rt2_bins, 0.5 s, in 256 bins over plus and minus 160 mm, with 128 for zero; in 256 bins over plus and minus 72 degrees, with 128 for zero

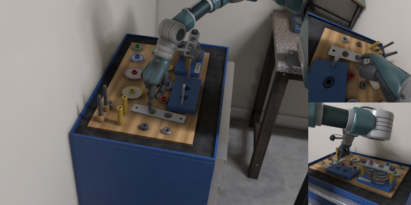R 506 -67 43, -7 -14 -99, 45 88 -15, 0, tips 32 78 95, 28 110 121, 6 40 64, -10 38 59, -22 38 55. Base. Camera 334 950 831, 14 -77 -62, -98 -21 3

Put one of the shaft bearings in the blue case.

0 127 130 147 128 128 128 255 128 128 128 129 128 128 128 128 128 128 128 128 128 128 128 128 128 128
